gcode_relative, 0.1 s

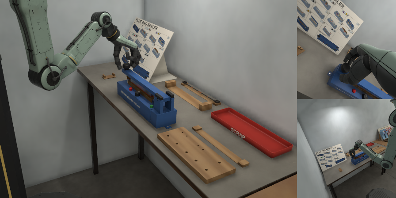R 517 106 147, 1 1 -100, 100 -8 1, 48, tips 19 23 149, 31 90 150, 8 91 150, -14 49 73. Base. Camera -225 -1154 671, 51 74 -43, 83 -56 2

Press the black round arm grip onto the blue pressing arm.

G91 G1 X0.0 Y0.0 Z0.0 A0.0 B0.0 C0.0 S46.4
M100 (ring) 0.0 -0.1 1.2
